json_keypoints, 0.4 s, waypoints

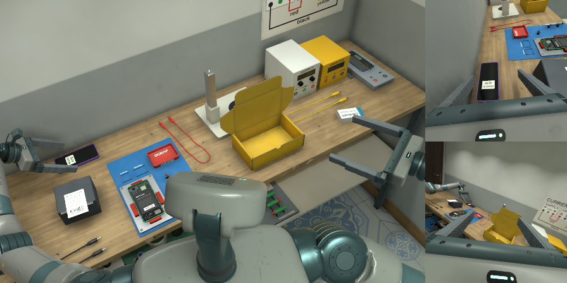R 368 -402 315, 74 67 -7, 67 -72 17, 128. L 734 416 66, 29 -71 -64, -93 -38 0, 125. Base. Camera -253 26 1081, 67 -9 -74, -20 -98 -6
{"right": {"points": [279.2, -483.0, 323.5, 318.0, -349.1, 302.6, 417.5, -455.8, 327.4]}, "left": {"points": [699.0, 501.8, 143.1, 666.5, 389.2, 66.2, 800.8, 443.8, 66.1]}, "base": [0.0, 0.0, 0.000]}

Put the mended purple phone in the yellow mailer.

{"right": {"points": [279.4, -483.2, 323.4, 318.1, -349.2, 302.5, 417.6, -456.0, 327.3]}, "left": {"points": [722.1, 477.5, 92.8, 691.9, 364.1, 16.0, 825.1, 421.5, 15.8]}, "base": [0.0, -0.2, 0.000]}
